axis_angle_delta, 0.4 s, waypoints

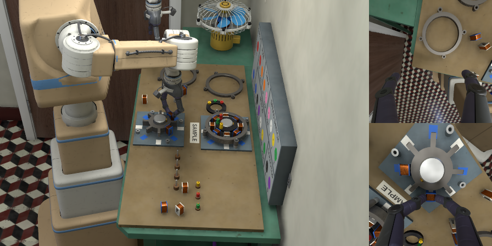R 329 -54 884, -2 0 -100, -49 87 1, 14, tips 0 -15 145, 0 15 146. L 336 271 987, 0 0 -100, 0 -100 0, 126, tips 0 75 146, 0 -74 147. Base. Camera -11 -1384 2049, 21 72 -66, 97 -26 3

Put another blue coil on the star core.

right position: -0.2 -0.1 0.0; rotation: -0.61 0.77 -0.17 0.1; gripper: 0.0; thumb: 0.0 1.3 -0.5; index: 0.0 -1.9 -0.8
left position: 0.0 0.0 0.0; rotation: 0.69 0.71 0.18 0.3
base: 0.0 0.0 0.0
